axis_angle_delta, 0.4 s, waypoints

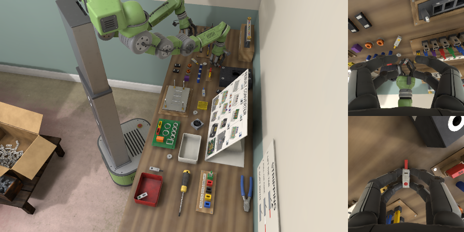R 669 -99 855, 0 0 -100, -97 -23 0, 14, tips 18 -15 147, 18 16 147, -18 15 147, -18 -16 147. L 567 64 982, 24 -39 -89, 85 52 0, 32, tips 18 24 131, 18 -23 131, -18 -24 131, -18 24 130. Base. Camera -272 -1143 1990, 32 54 -78, 86 -50 0

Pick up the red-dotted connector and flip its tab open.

right position: 0.0 0.0 -0.2; rotation: 0.60 -0.59 -0.54 0.1; gripper: 0.0; thumb: 0.0 2.3 -1.2; index: 0.0 -3.3 -1.9; middle: 0.0 -3.2 -1.9; ring: 0.0 3.1 -1.7
left position: 0.1 0.0 0.0; gripper: 3.2; thumb: 0.0 0.0 0.0; index: 0.0 0.0 0.0; middle: 0.0 0.0 0.0; ring: 0.0 -0.1 0.0
base: 0.0 0.0 0.0
